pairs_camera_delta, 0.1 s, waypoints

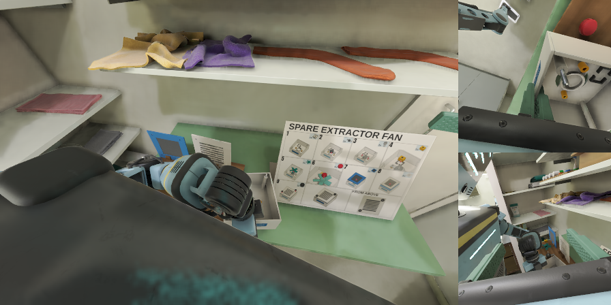R 233 6 146, -90 -27 34, 43 -70 57, 110. L 65 201 435, 32 63 71, -2 -75 67, 4. Base. Camera 1418, 0 -67 -74

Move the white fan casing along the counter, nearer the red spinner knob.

R: position x=+0 y=+0 z=+0 | L: position x=+6 y=+27 z=-23 rotation rx=+0.1 ry=+5.5 rz=+6.1 grip=-4 | base forward=+0 left=+0 turn_left=+0.0
